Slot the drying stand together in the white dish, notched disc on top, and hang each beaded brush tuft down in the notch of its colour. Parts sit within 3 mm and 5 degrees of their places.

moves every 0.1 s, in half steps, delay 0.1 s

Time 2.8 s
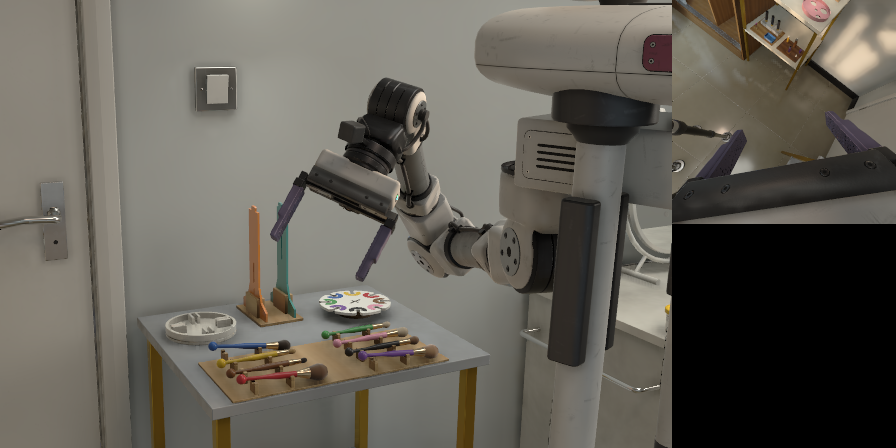C513 R496576515455577455411464528110e546594602

hold
R500494500
R500480500e500480500
R500464500e500464500
R500452500e500452500
R500452500e500452500
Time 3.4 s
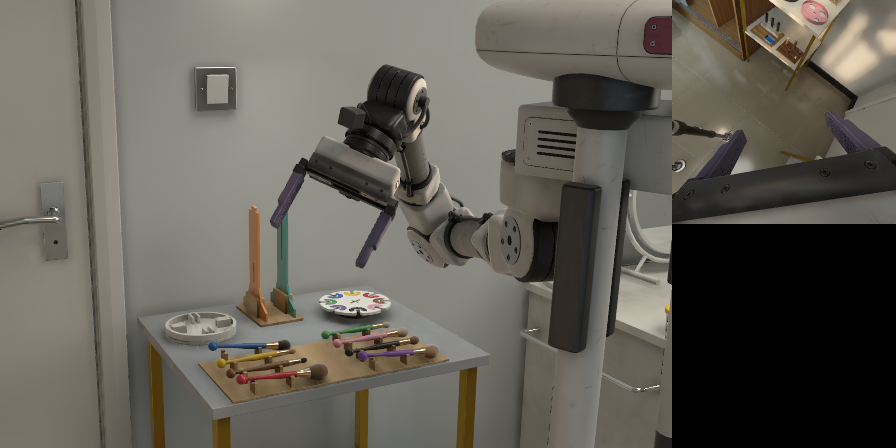C513 R496569515455577455411464527110e546587602

R500458500e501458498
R500474500e503474499
hold
hold
hold
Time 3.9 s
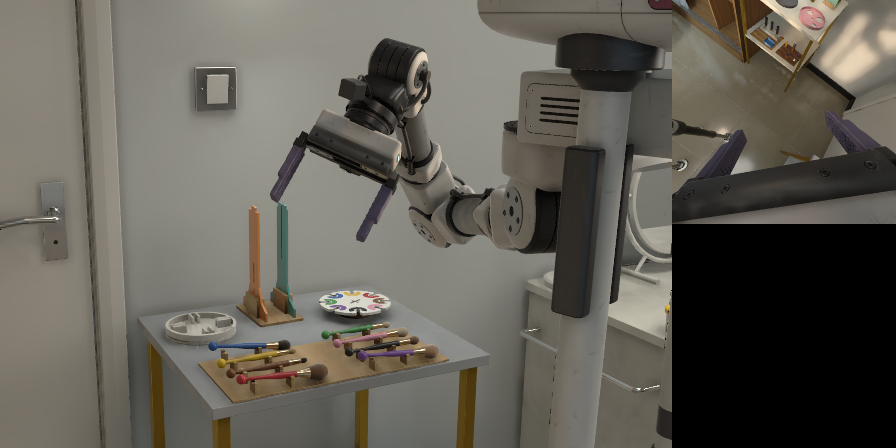C513 R496563515455577455411464528110e546581602

R500498500
hold
R498498504500502500460
R496498512498510499460
R490494524496518498460
R479482543494528499500
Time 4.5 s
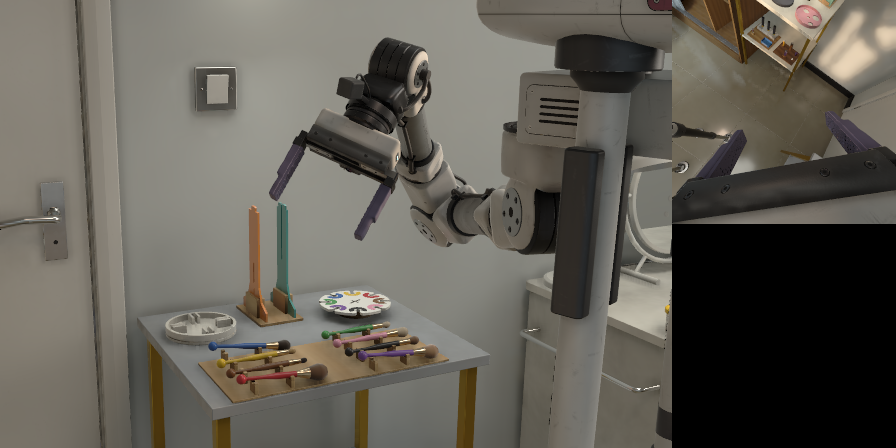C513 R495562517452577457413465534096e548580602

R465470563494534499460
R457464577494538499460
R458464582492538498463
R458464584492538498500
R461468588495538497500e521484508
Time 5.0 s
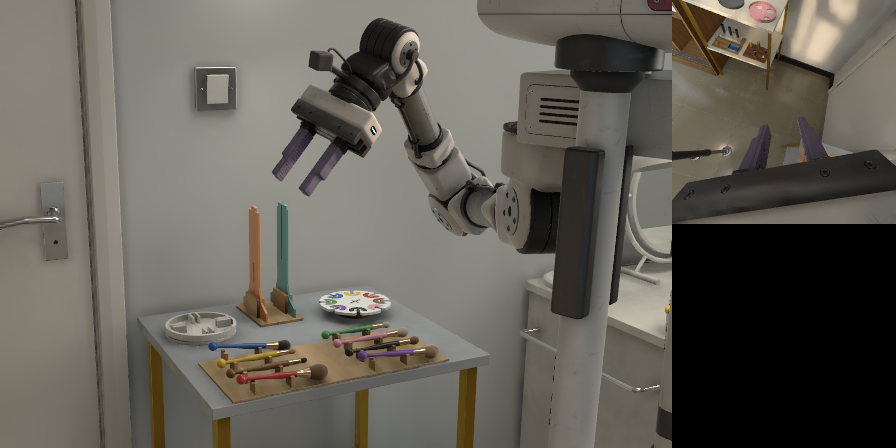C513 R485553537441575469428470563030e556575605

R467472591495538497500e523486507
R470476592494538499500e553466510
R474482594492538498500e560460510
R478486594494538499500e542476505
R481492593494538499500
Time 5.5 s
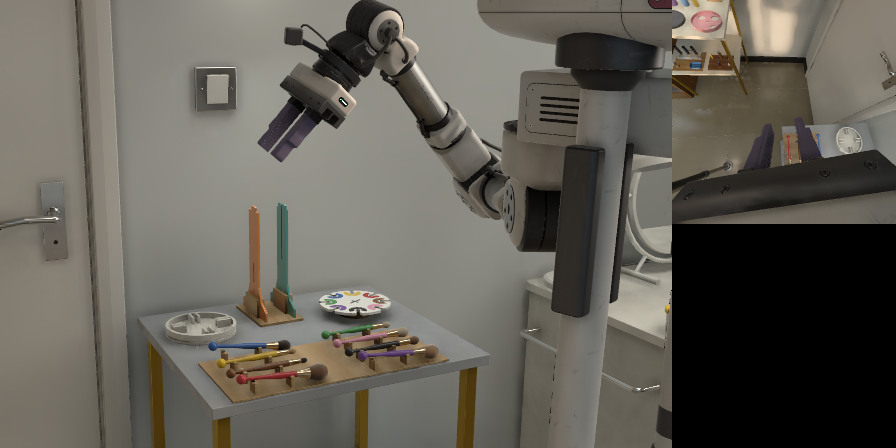C513 R478548561435575485453476585030e566569607

R484498592495538497500
R490504593492538498500
R493508595494538499500
R496516594494538499500
R497522592495538497500
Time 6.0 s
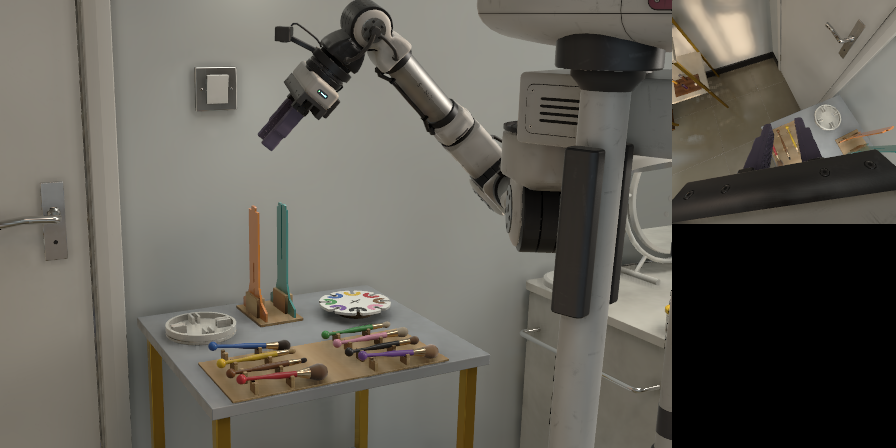C513 R475549586434575503484483597030e573568607

R501526592495538497500
R504530591494538499500
R507534590494538499500
R507538590494538499500e511518496
R507540590495538497500
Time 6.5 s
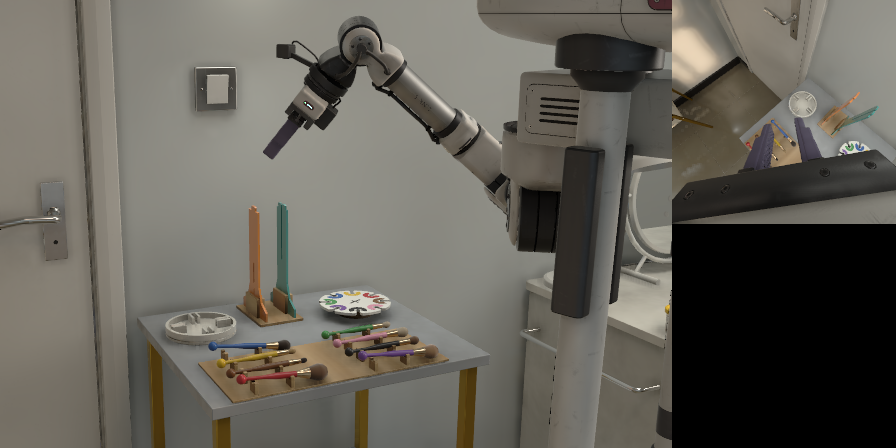C513 R475557610440577520518489598030e578571606

R508542589495538497500
R509542589494538499500
R509542587494538499500
R509542587495538497500
R506542583495538497500
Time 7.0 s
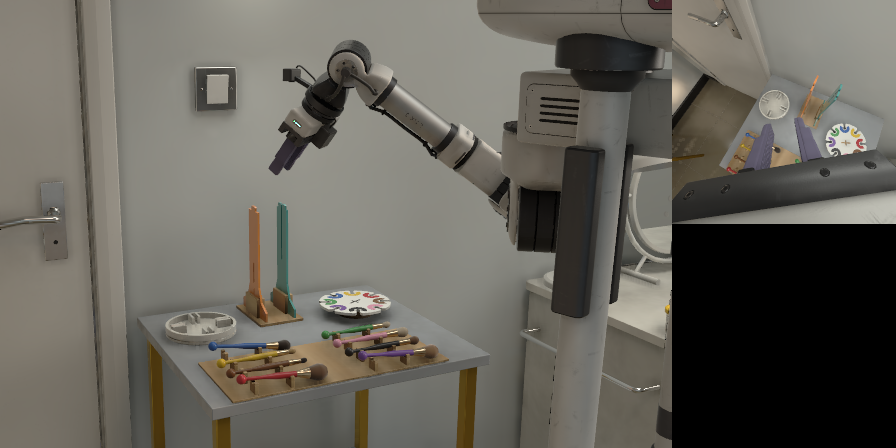C513 R477569633451580534550495586030e579574606

R504542582494538499500
R503540580494538499500
R502538577495538497500
R501536570495538497500
R499534560494538499500
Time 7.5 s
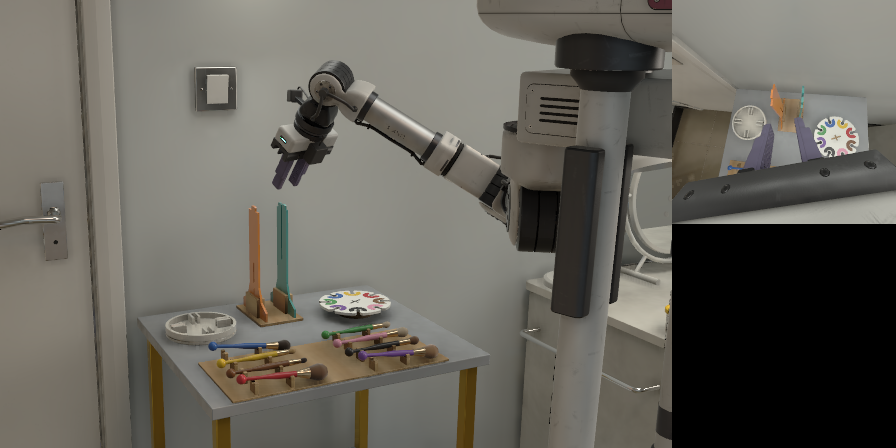C513 R478579654466583543577498564030e574574606

R499530547494534499500
R497522528496526498500
R497512514498518499500
R498504504
hold
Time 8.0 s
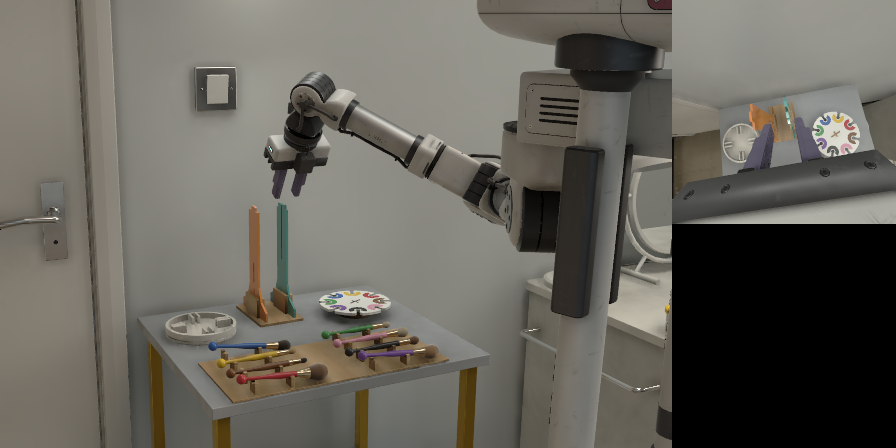C513 R478584661476585546588500547030e569573606

R500500500500500500500
hold
hold
R502506501
R504514504499502502500
R504524511
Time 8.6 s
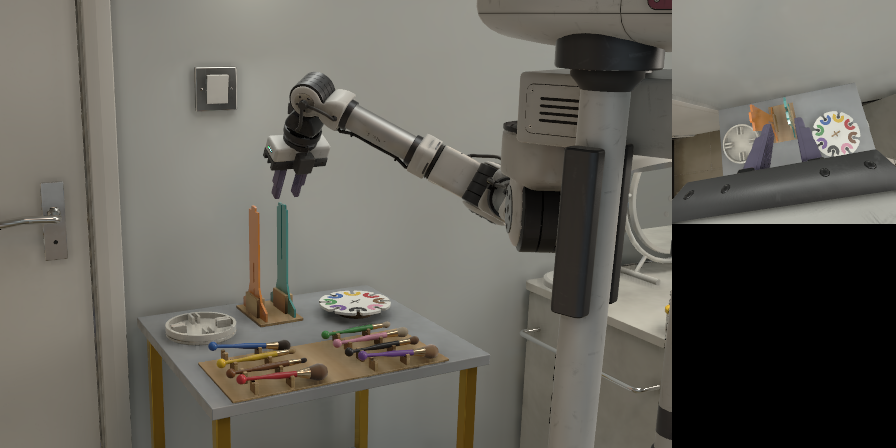C513 R478585661476585546588500547030e569574606

R499530515e500522496
R494536517
R490540520
R490538520
R491532518
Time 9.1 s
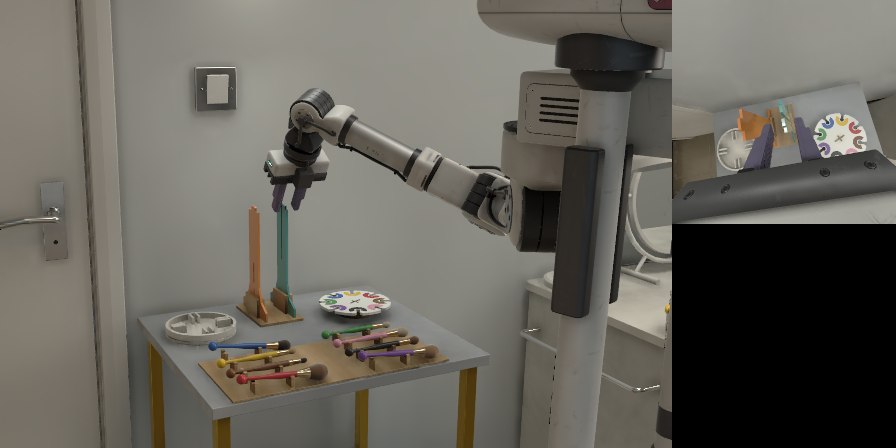C513 R477594666475585546589501546030e568578606

R494520513
R496512507
hold
hold
R500500500500500500470
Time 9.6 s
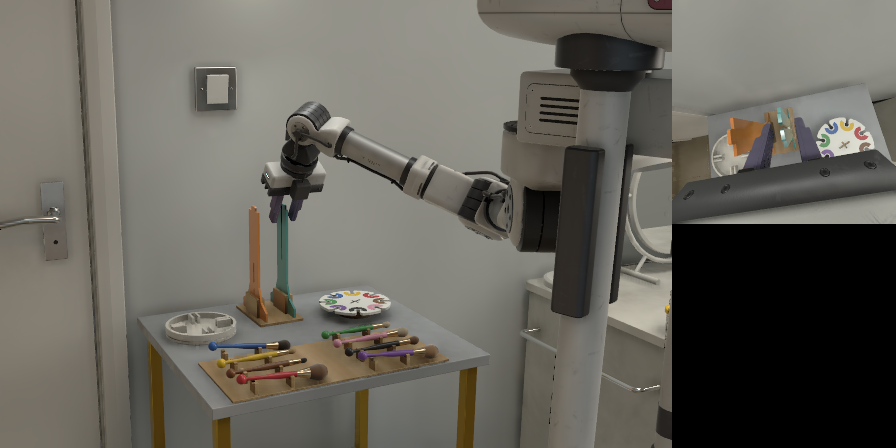C513 R476598668475585546589501546030e567579605

hold
hold
hold
hold
hold
hold
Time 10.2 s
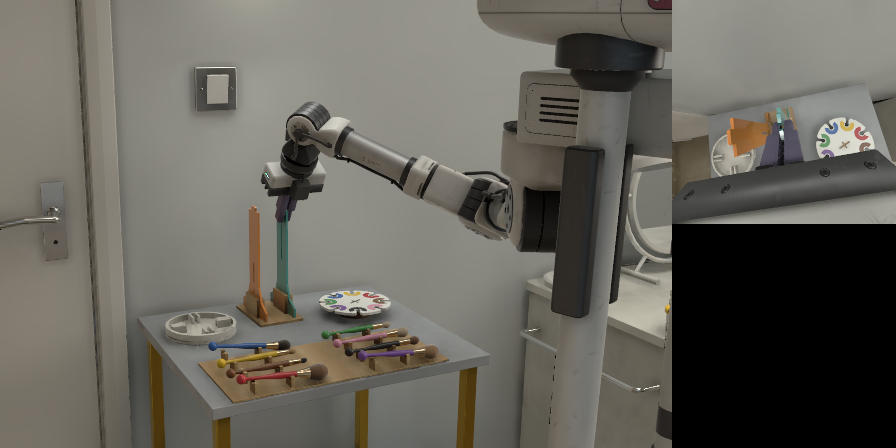C513 R476598668475585546589501546004e567579605

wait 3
R500486500
R500466500
R500436500
R500416500500496500500
R502424496500484500500
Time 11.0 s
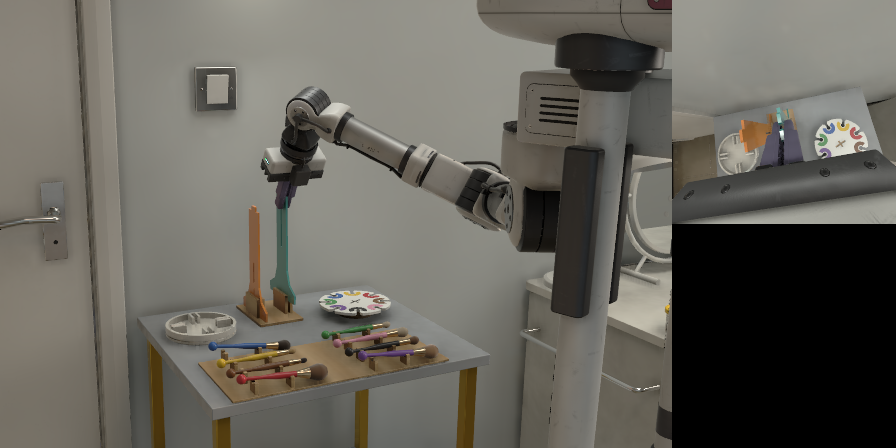C513 R476587668475585545588501547004e565572606

R506446492500472500500
R515472483500466500500
R524484469500462500500
R534492450500460500500
R543492434498460499500e557532493
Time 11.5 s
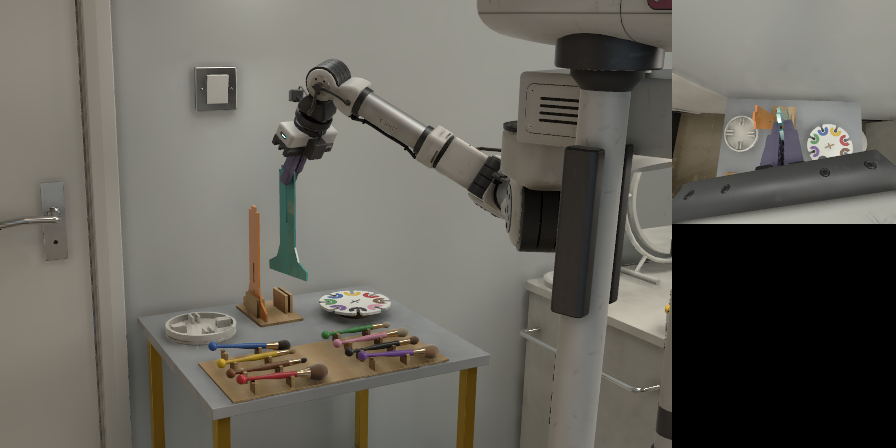C513 R481578661462585537570500571004e574572607

R541492426498462499500
R527494427498462499500
R506498434498462499500
R483500445498460499500
R459504457498460499500
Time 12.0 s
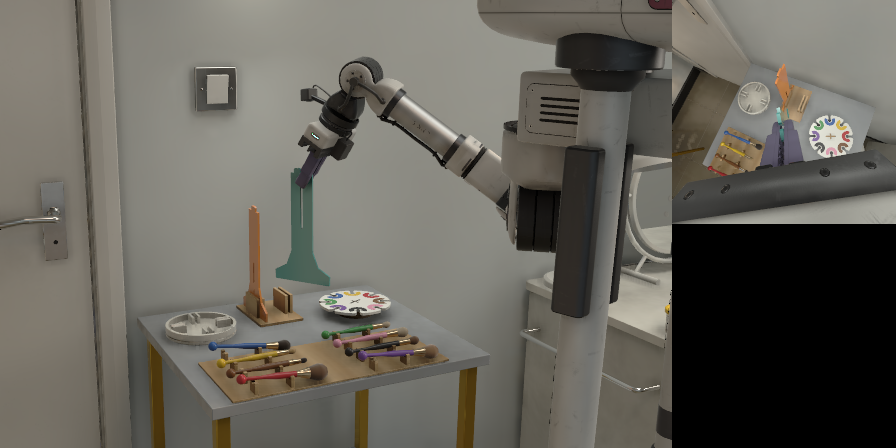C513 R485577644453586521541500591004e582577605

R440508468500460500500
R425512476499462502500
R417514483499462502500
R412516488500462500500
R409516491502462501500
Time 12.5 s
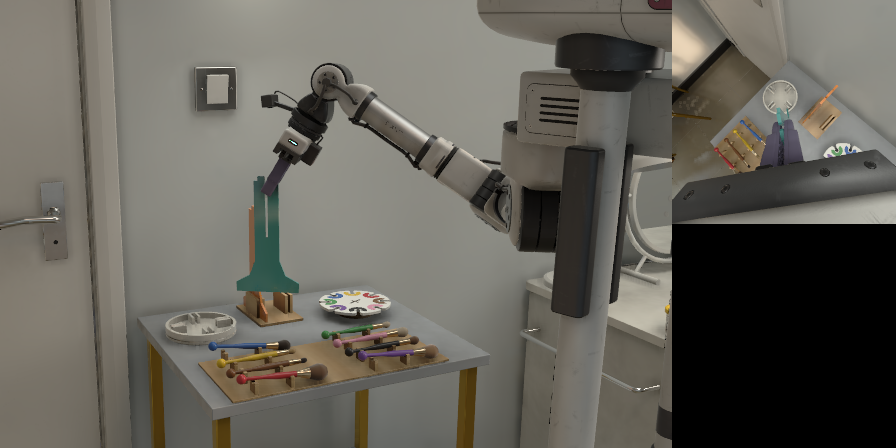C513 R466580638448585503506501600004e568575606

R410518493501462503500
R412520497501462503500
R423524498502462501500
R434528499502462501500
R451532500502464501500
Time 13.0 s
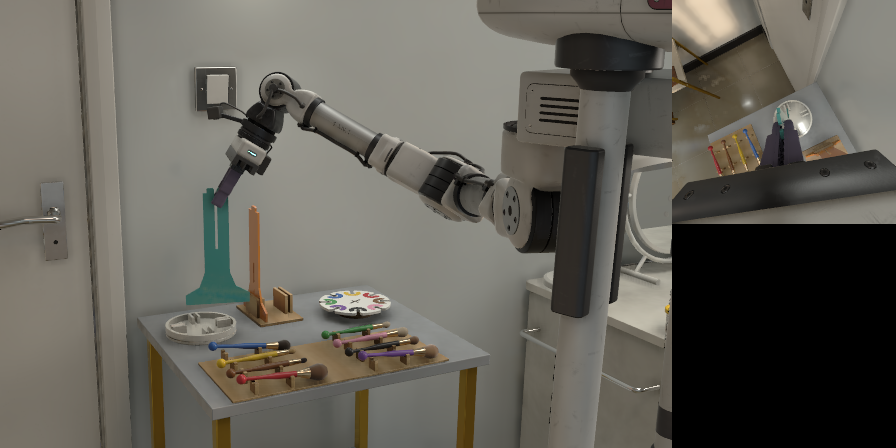C513 R444586637450585485471500596004e546570604

R467532499500468500500
R484526501500478500500
R493518501
R499508502502498501500
hold
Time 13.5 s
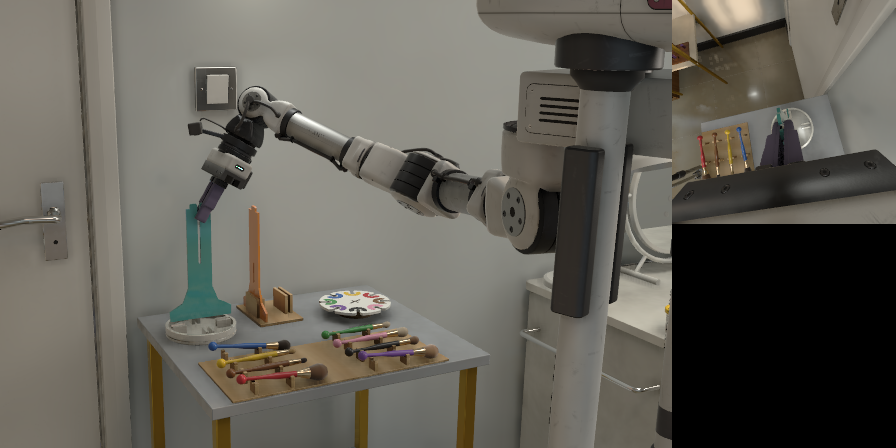C513 R439592637452585477456500590004e538569601

R502500501500500500500
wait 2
R500500500
R500504500498498499500
R500508500
R498510499
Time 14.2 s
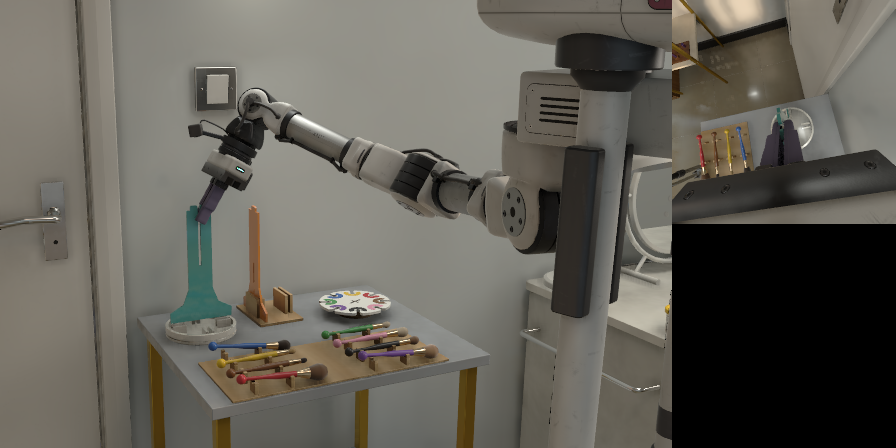C513 R439593637453585476455501589004e538569601

R498510499
R500510500
R500512500
R500512500
R500512500
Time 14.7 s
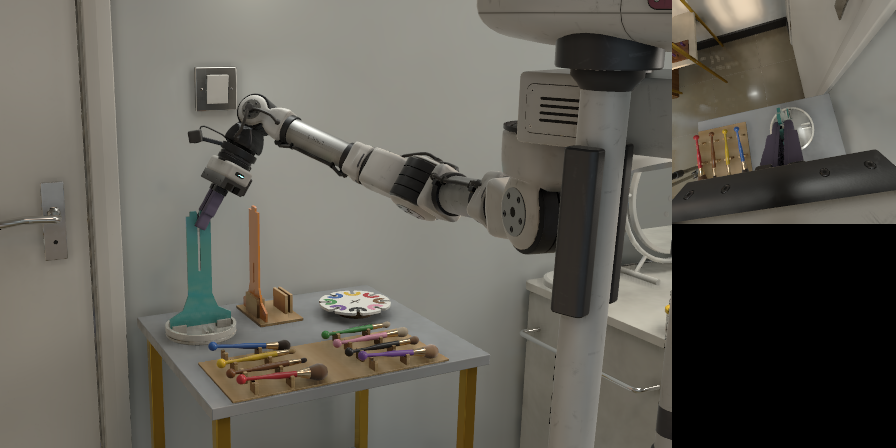C513 R439596637453585476455500589004e538570601

R502510501
R502508501
R500506500
hold
hold
R500502500500500500514
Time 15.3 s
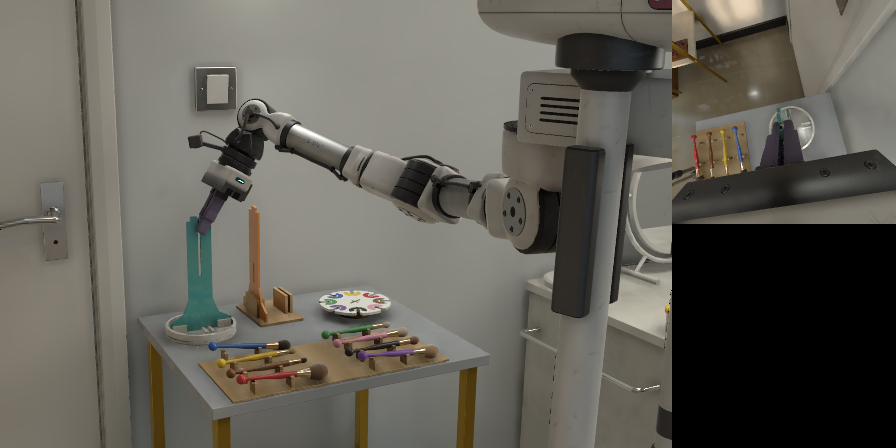C513 R439598637453585476455500589004e538571601

hold
hold
hold
R500500500
hold
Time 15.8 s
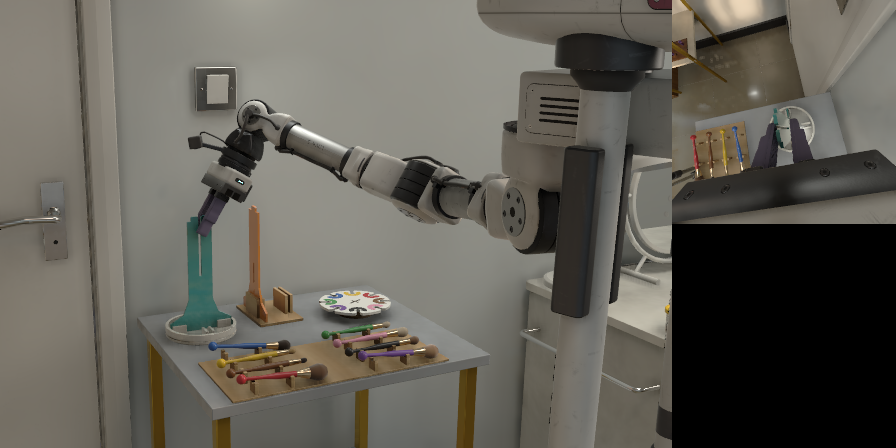C513 R439598637453585476455500589018e538571601

R504494502
R511482505500502500500
R522462511500506500513
R532442516500512500500
R539434519498520499500e535486511
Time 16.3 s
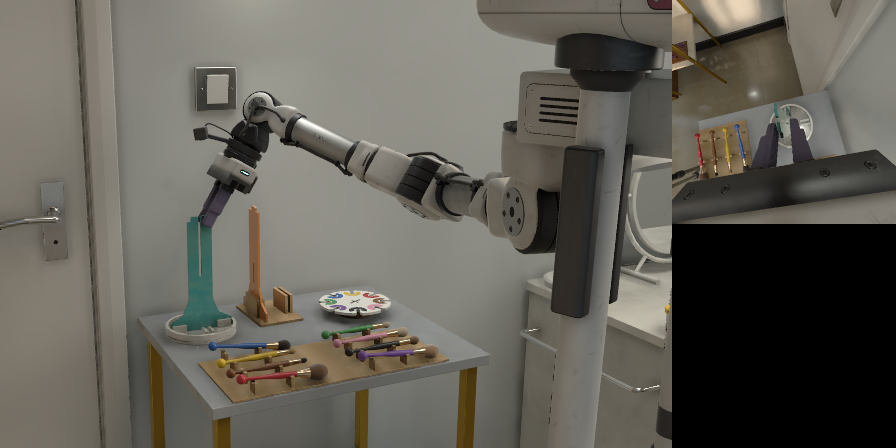C513 R443591639452585478459500591022e542569602

R540440522498530499500
R535454519500536500500
R530466515500538500500
R526478511500538500500
R522486506500538500500
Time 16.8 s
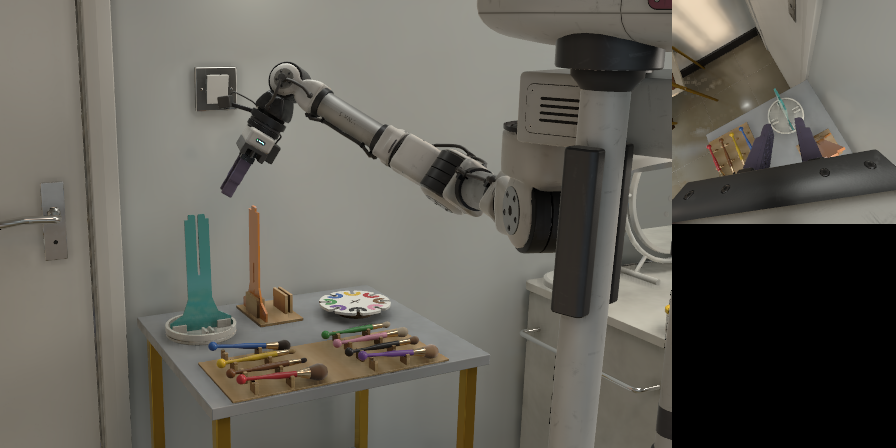C513 R452579643448585494489501599031e553568605

R519492503500540500500
R517496502500540500500
R515500501500538500500
R515504501500538500500
R516506499500538500500
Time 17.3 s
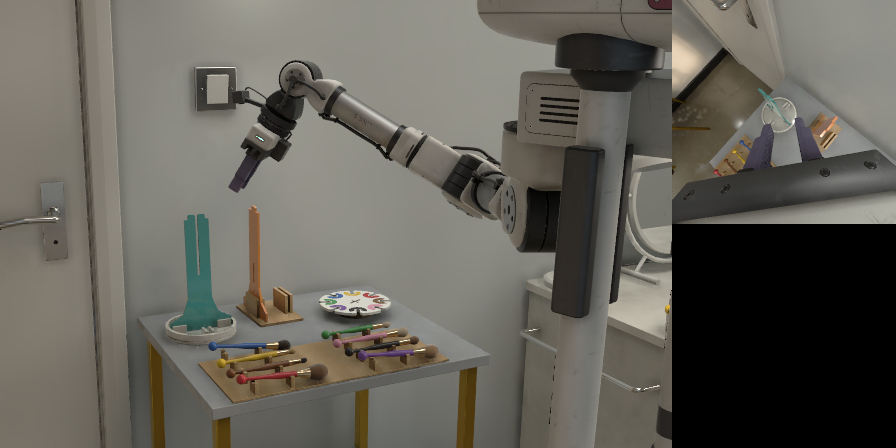C513 R457578644449585512525501597031e561570606

R516506499500538500500e513512500
R515504501500538500500
R516504503500540500500
R519506507500540500500
R521508508500538500500
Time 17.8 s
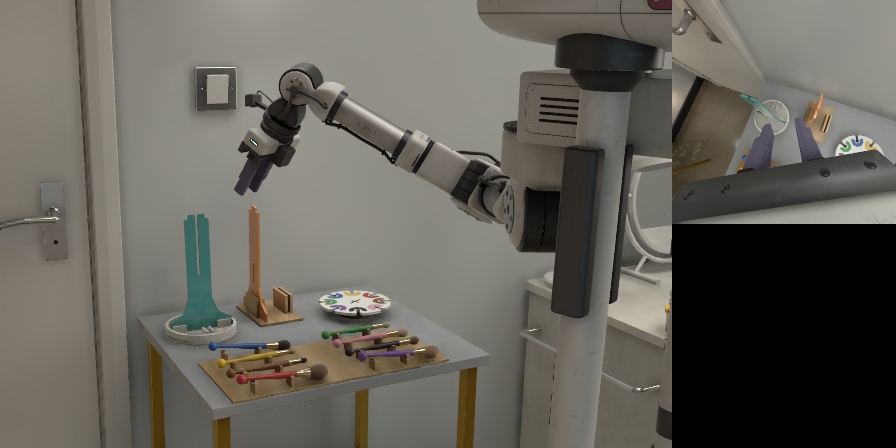C513 R461580645456585529557501582031e564572606

R522512513500538500500
R524518519500538500500
R522524522500538500500
R520526523500538500500
R513522520500534500500
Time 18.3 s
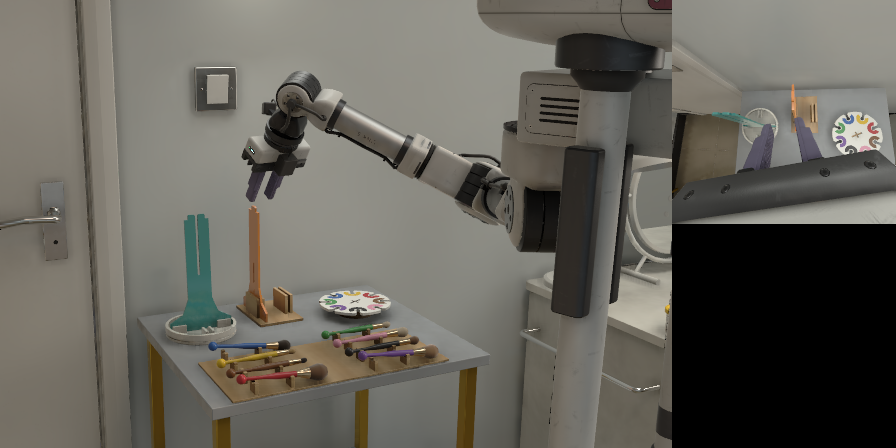C513 R467584649468585543582502557031e565573606

R505518513501526498500
R499512506501516498500
R497506501500508500500
hold
R500500500
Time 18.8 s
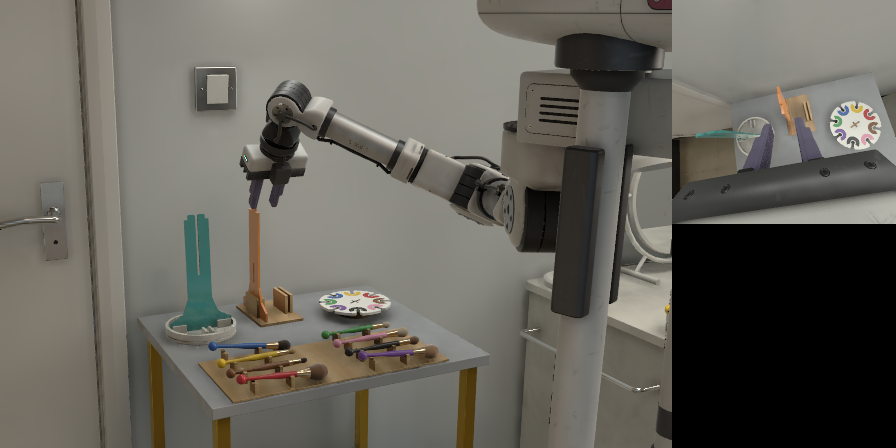C513 R468587651475585546589501546031e563573606

hold
R498504504
R496510507
R494522513
R491532518500498500500
R488540523
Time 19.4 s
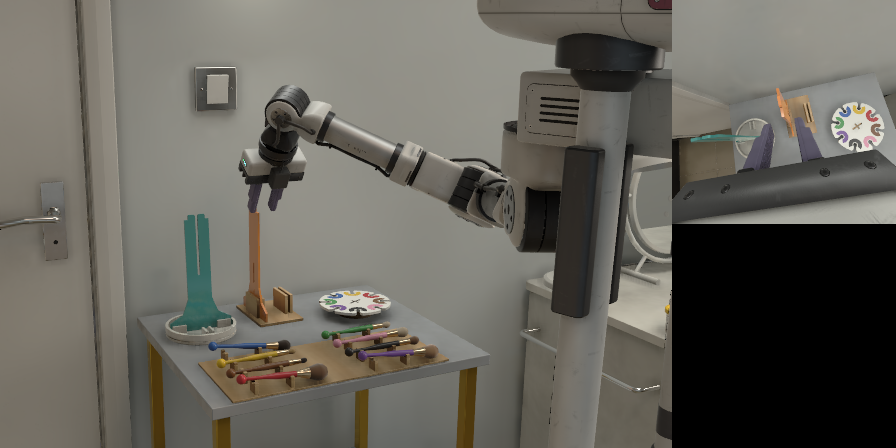C513 R466592654475585546589501546031e562575606

R488542525
R490538520
R494526513
R496512507
hold
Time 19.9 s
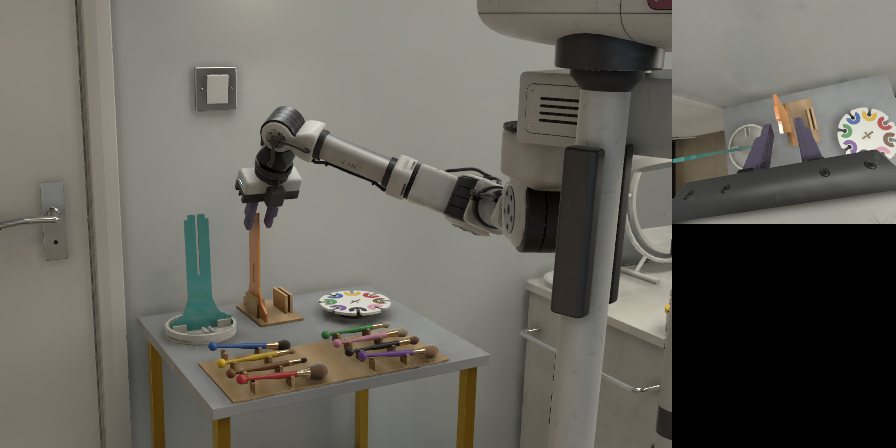C513 R464600658475585546589501546031e561578605

hold
R500500500500500500469
hold
hold
hold
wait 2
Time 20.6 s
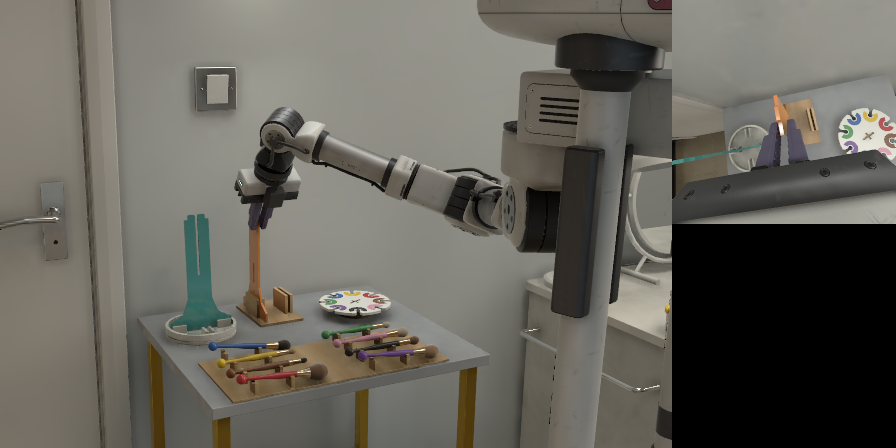C513 R464600658475585546589501546004e560578605

hold
hold
R500484500
R500466500
R500438500
R499416497e482458505
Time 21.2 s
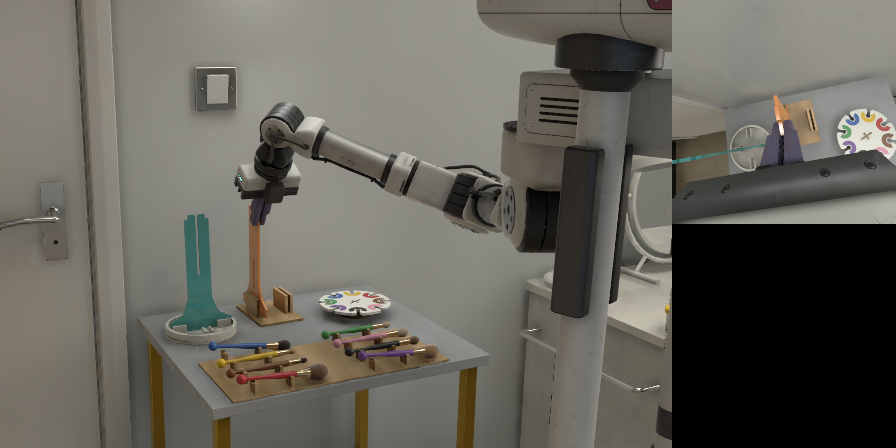C513 R464595658475585546589501546003e560574606

R494400495
R486396488
R478396480
R472396475
R466398470
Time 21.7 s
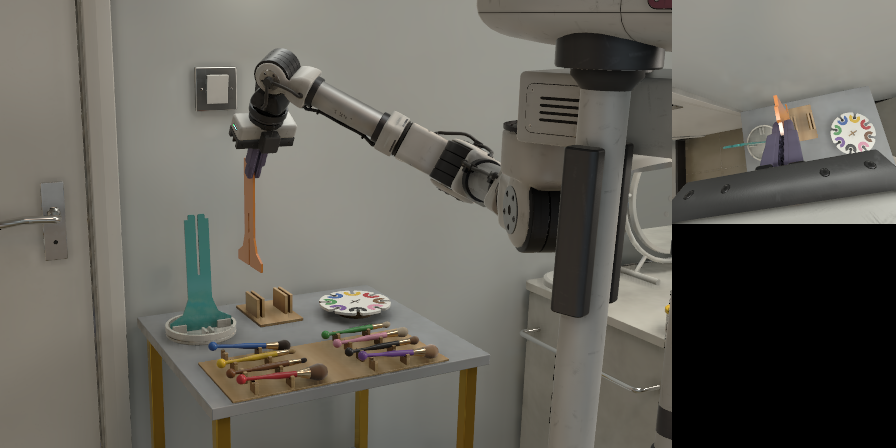C513 R461569655475585546589501546003e551558605

R460400464
R454406462502502501500
R449414459
R444432459
R444452459500502500500
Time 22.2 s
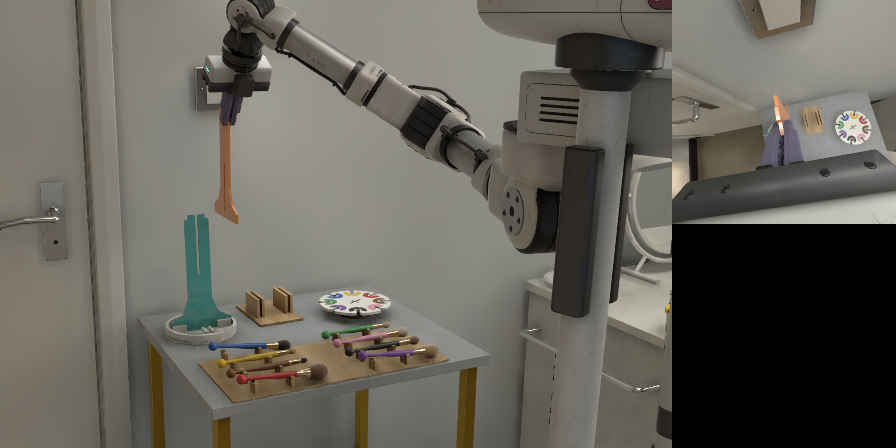C513 R449545645475585546589501546003e537541599

R452478461
R463498466
R481510480e480512495
R493512492e493514501
R498510499
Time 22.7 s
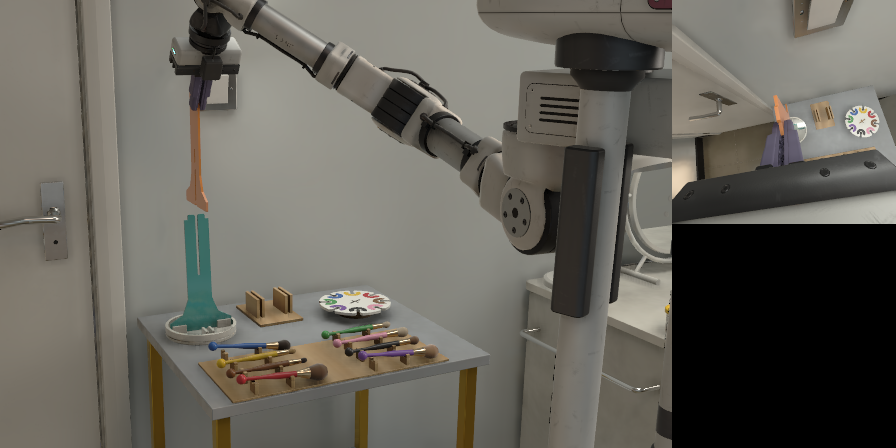C513 R440541637475585546589501545003e529540595

hold
hold
hold
R500502500
R501504498
R501506498
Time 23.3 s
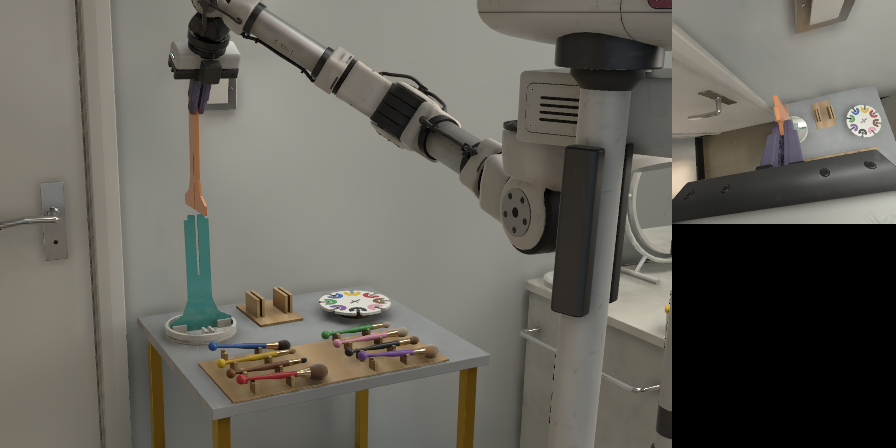C513 R439543637475585546589501545003e529540595

R498508499
R498512499
R498518499
R501524498
R501528498
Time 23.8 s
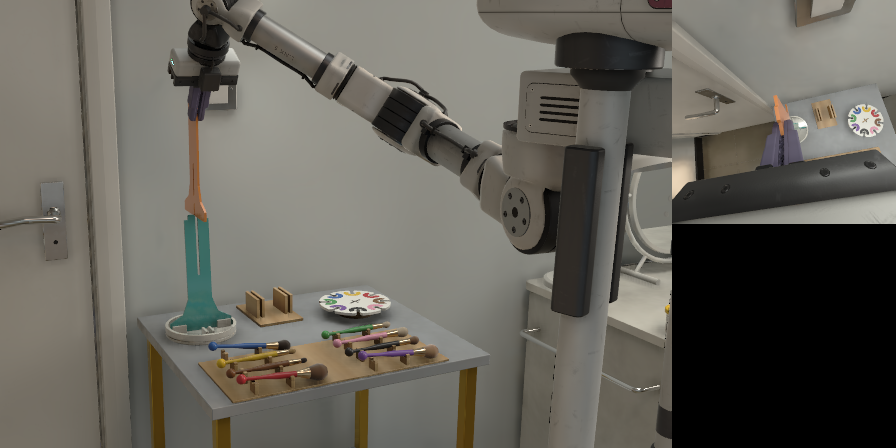C513 R439547637475585546589501545003e530543596

R503538499
R502548496
R501564498499500497500
R499560497
R503554495
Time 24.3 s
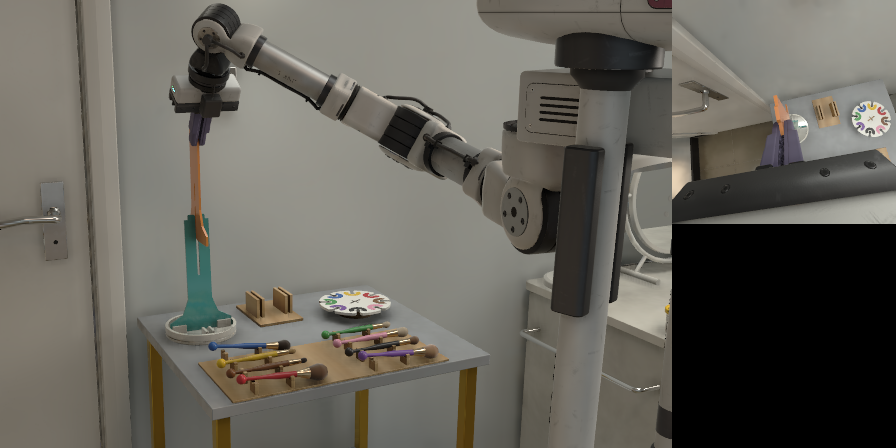C513 R439559636476585546589501545003e533551599

R504552496
R502542496
R501532498
R501516498
hold
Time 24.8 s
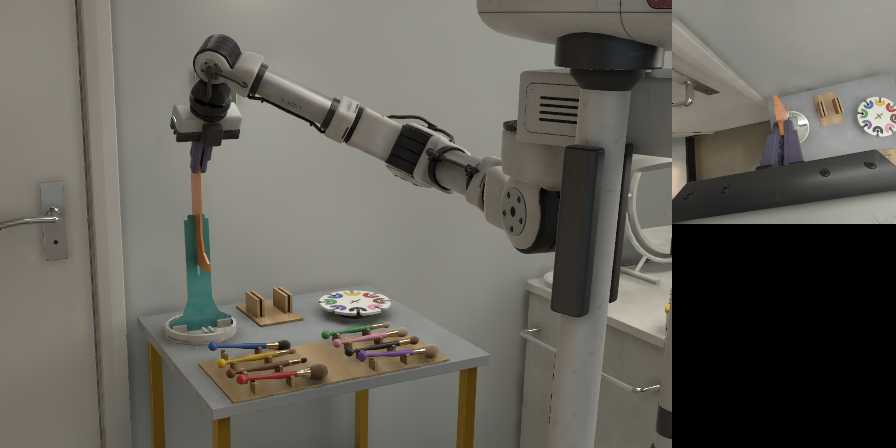C513 R440569635476585546589501545003e536557601

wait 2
R500502500
R499506502
R499510502
R500512500
R500516500501500503500
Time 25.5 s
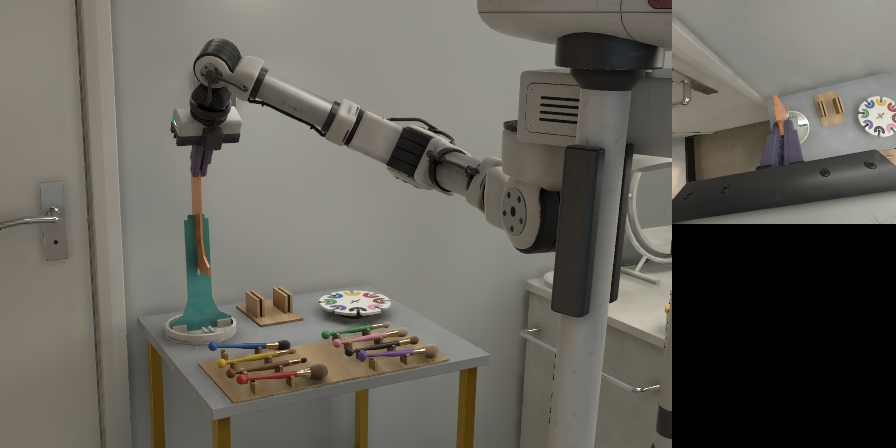C513 R440571635476585546589501545003e536558601

R500518500
R501520498500500500500
R502522496
R503524495e502522501
R504526493
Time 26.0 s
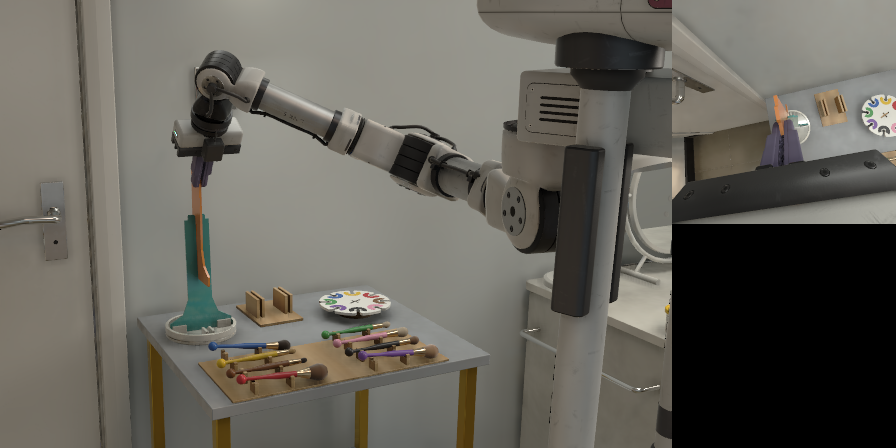C513 R440576635476585546589501545003e538562601

R503536495
R502548496
R501558498
R500560500
R500552500
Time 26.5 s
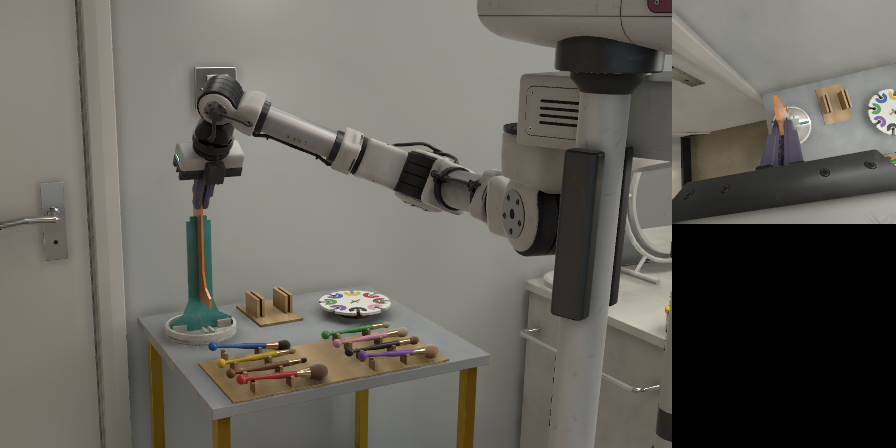C513 R441588634476585546589501545003e540570602

R501538498
R501518498
R500506500
hold
hold
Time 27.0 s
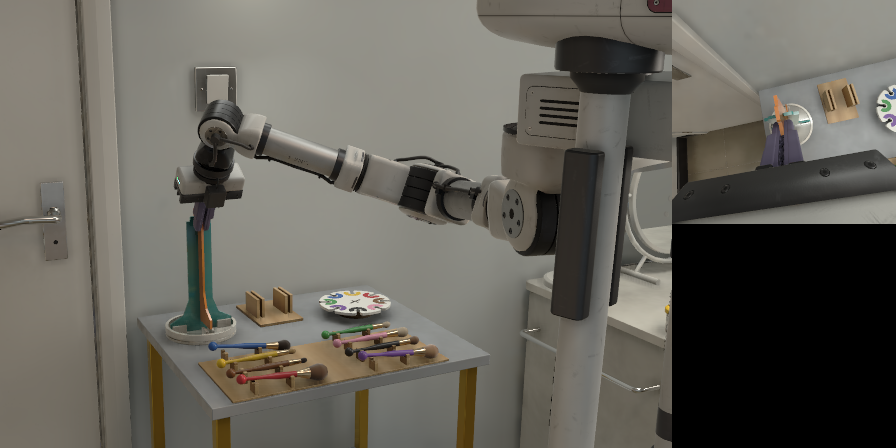C513 R441595634476585546589501545003e541573602

hold
R500500500
R500502500
R500506500
R500510500
R500510500
R500508500
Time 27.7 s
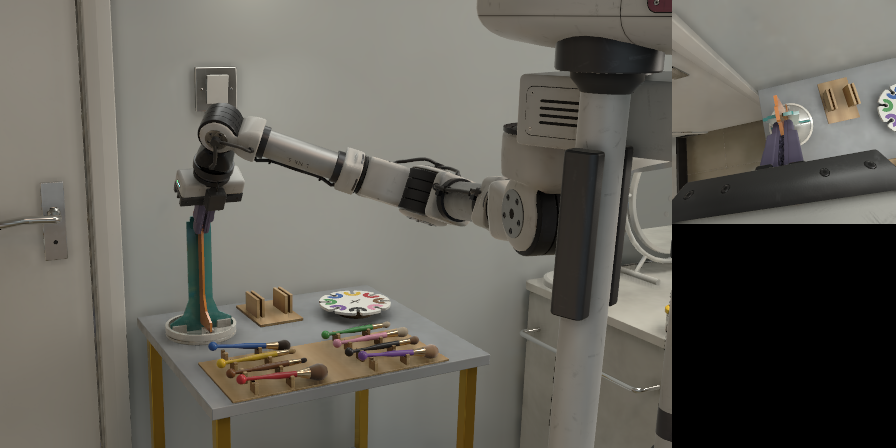C513 R441596634476585546589501545003e541574602

R500508500
R500510500
R500510500
R500508500
R501506498
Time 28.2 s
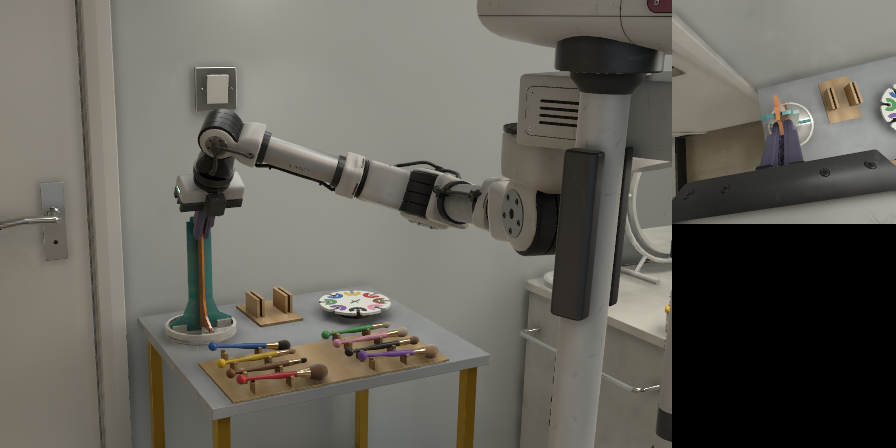C513 R441599634476585546589501545003e541575601

R501506498
hold
hold
R499502502500500500511
hold
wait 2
